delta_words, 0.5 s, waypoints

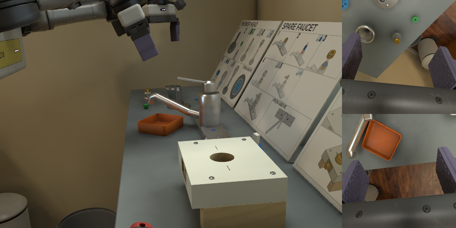R -57 74 846, 38 92 6, 9 3 -100, 94. L -35 67 1165, 4 100 -6, -85 0 -53, 94. Camera 294, -1 26 96, 100 4 0

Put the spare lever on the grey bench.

R right 143 down 24 away 79 tipaway 1 cw 1 tipright 26 L right 0
